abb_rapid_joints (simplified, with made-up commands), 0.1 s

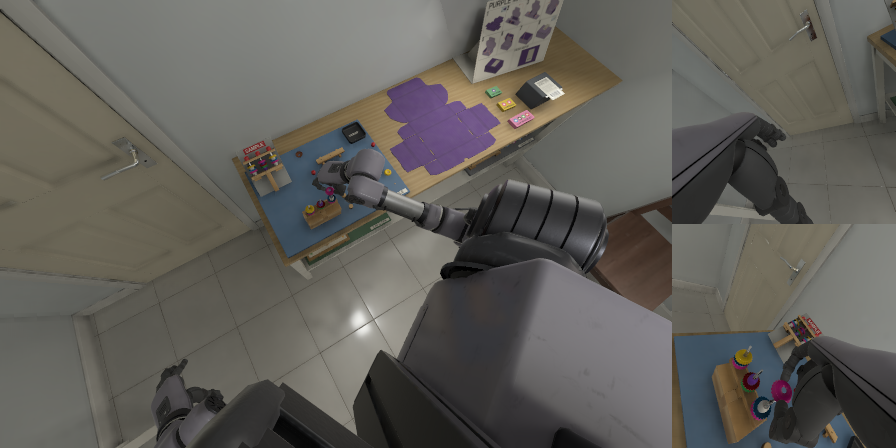R joints -18 24 122 19 -65 8, 390 -341 984, 0 1 -100, 99 10 0, 13, tips 15 26 108, 22 64 110, 5 43 69, -12 41 61, -27 39 55. L joints -14 6 128 4 -77 4, 390 290 1015, 0 0 -100, -100 0 0, 96, tips 15 12 123, 26 -105 124, 5 -106 125, -16 -106 122, -40 -102 103. Torso joints 626. Base. Camera 187 -44 1710, 16 -27 -95, -86 -51 0
T_ROB_R: MoveAbsJ [-18.2,24.2,122.2,18.9,-64.6,7.8], v10, fine, tool0;
T_ROB_R: g_MoveTo 13.3;
T_ROB_R: Set_thumb [15.2,25.6,108.3];
T_ROB_R: Set_index [22.4,64.3,109.8];
T_ROB_R: Set_middle [5.0,43.5,68.7];
T_ROB_R: Set_ring [-11.5,41.1,60.9];
T_ROB_R: Set_little [-27.3,38.7,55.2];
T_ROB_L: MoveAbsJ [-13.7,6.2,128.0,3.9,-77.2,3.9], v10, fine, tool0;
T_ROB_L: g_MoveTo 96.0;
T_ROB_L: Set_thumb [15.0,12.0,123.1];
T_ROB_L: Set_index [25.9,-105.4,124.4];
T_ROB_L: Set_middle [5.0,-106.2,125.3];
T_ROB_L: Set_ring [-16.1,-106.4,121.7];
T_ROB_L: Set_little [-39.7,-102.0,103.2];
Set_torso [625.7];
Set_base [0.0,0.0,0.0];

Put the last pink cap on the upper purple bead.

T_ROB_R: MoveAbsJ [-14.5,19.7,120.3,17.6,-67.0,3.4], v200, fine, tool0;
T_ROB_R: g_MoveTo 10.7;
T_ROB_R: Set_thumb [15.5,27.2,107.6];
T_ROB_R: Set_index [22.5,61.5,108.8];
T_ROB_R: Set_middle [5.0,43.5,69.1];
T_ROB_R: Set_ring [-11.4,40.7,61.6];
T_ROB_R: Set_little [-27.0,38.0,55.8];
T_ROB_L: MoveAbsJ [-13.7,6.3,128.0,4.1,-77.2,4.0], v10, fine, tool0;
Set_base [0.1,0.0,0.0];
